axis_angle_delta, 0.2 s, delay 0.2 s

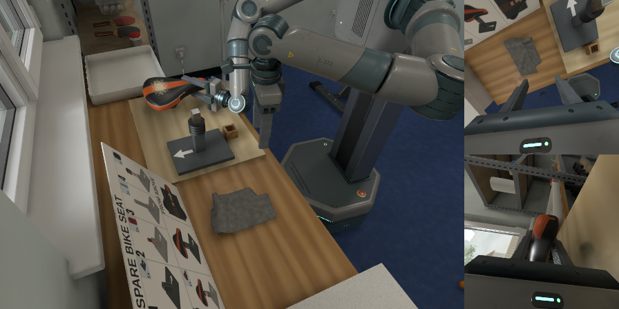R 749 -128 91, 67 -75 0, 0 0 -100, 44. L 621 391 234, 0 0 -100, -14 -99 0, 71. Base. Camera 846 925 747, -19 -67 -72, -96 27 0

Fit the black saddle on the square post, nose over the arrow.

right position: 0.1 0.0 4.9; rotation: 0.00 -0.08 1.00 1.8; gripper: 3.4
left position: 0.0 0.0 0.0
